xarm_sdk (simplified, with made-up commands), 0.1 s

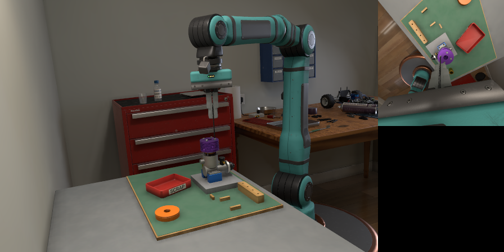R 484 243 219, 0 0 -100, 95 -30 0, 2. Camera 803 1072 372, -28 -94 -20, -95 30 -8
arm.set_servo_cartesian([483.7, 242.9, 218.9, 179.9, 0.2, 72.3])
arm.set_gripper_position(18)

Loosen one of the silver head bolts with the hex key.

arm.set_servo_cartesian([485.7, 242.8, 217.8, 179.9, 0.0, 95.2])
arm.set_gripper_position(1)
